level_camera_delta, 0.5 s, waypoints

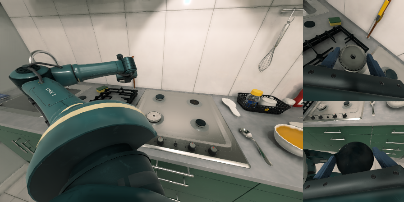R 368 293 -165, -9 61 78, 99 0 11, 100. L -171 236 623, -33 58 75, 92 1 40, 72. Base. Head 62 33. Camera 461, 0 54 84, 100 0 0

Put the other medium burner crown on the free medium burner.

R500500500500500500490 L693572514500562501491
